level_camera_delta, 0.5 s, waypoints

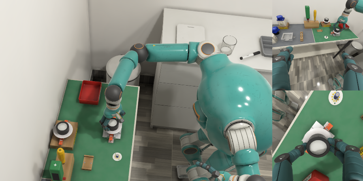R -19 1457 934, 0 100 0, -80 0 -59, 51, tips 0 -34 145, 12 33 146, -12 34 147. L 301 1270 569, -76 58 30, 33 -5 94, 126, tips 0 75 145, 12 -74 147, -12 -74 147. Base. Camera 2305, 5 79 62, 100 -6 0

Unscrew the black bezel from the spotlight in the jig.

R498500501499365501486t500510499i500493499m500492499 L500501500500500500500 B500500500
